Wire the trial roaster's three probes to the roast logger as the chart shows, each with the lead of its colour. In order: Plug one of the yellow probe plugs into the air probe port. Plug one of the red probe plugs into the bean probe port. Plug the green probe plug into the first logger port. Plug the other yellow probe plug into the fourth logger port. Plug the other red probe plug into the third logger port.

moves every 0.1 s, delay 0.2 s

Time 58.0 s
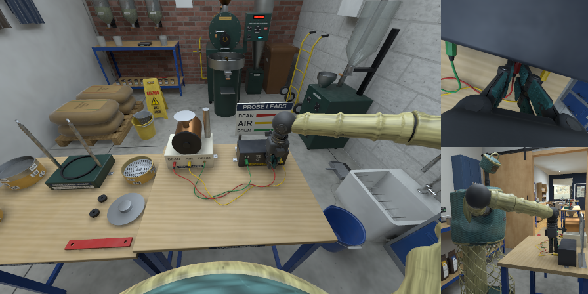C541 R558646390500600505600499506013e654559323

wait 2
R498499500
hold
R498499499
R498499499500500500500
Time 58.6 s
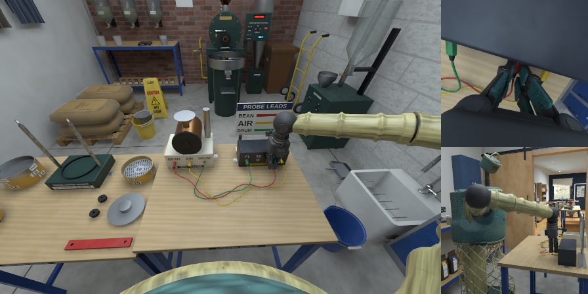C541 R558646390500600506600500506013e655559322

hold
hold
R499499499500499500519
hold
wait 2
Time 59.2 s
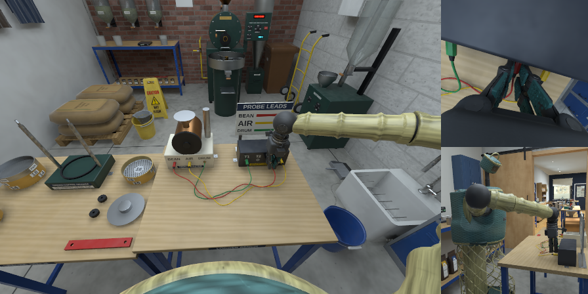C541 R558646390500600505600500506017e655559322

R500495497
R500487492
R500476483500500500518e509498487
R500466473
